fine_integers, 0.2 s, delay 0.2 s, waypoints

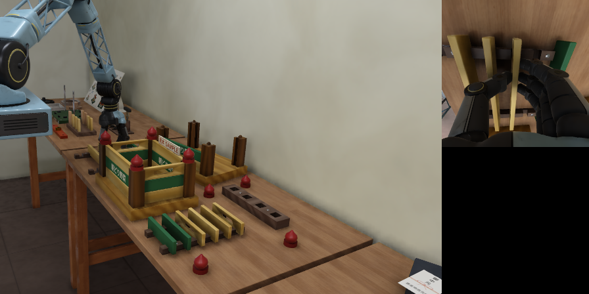R 574 451 50, 9 0 -100, 100 -2 9, 7, tips 0 -17 176, 30 14 178, 0 13 178, -30 13 178. Base. Camera -97 -1284 648, 57 77 -30, 82 -57 7
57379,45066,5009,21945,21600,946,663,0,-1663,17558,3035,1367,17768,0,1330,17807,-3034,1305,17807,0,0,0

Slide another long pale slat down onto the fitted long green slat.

57394,45103,5591,21848,21658,948,0,0,784,16356,3034,134,17265,0,69,17246,-3034,-24,17280,-12,0,9
